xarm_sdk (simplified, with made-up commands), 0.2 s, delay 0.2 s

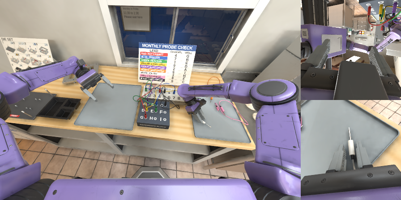R 428 -317 22, -53 -55 -64, -72 70 0, 27. L 477 235 217, -56 -74 -36, 76 -64 13, 94. Base. Head 0 52. Camera 126 0 595, 62 0 -78, 0 -100 0
right.set_servo_cartesian([427.9, -316.9, 22.5, -179.6, -49.9, -134.6])
right.set_gripper_position(240)
left.set_servo_cartesian([476.9, 235.3, 217.2, 160.6, 67.5, 32.0])
left.set_gripper_position(850)
base.move(0.0, 0.0, 0.0)
head.move(-0.1, 51.5)

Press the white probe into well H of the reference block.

right.set_servo_cartesian([427.9, -316.7, 22.4, -179.6, -49.9, -134.6])
right.set_gripper_position(19)
left.set_servo_cartesian([476.8, 235.2, 217.2, 160.5, 67.4, 32.0])
head.move(-0.1, 51.4)
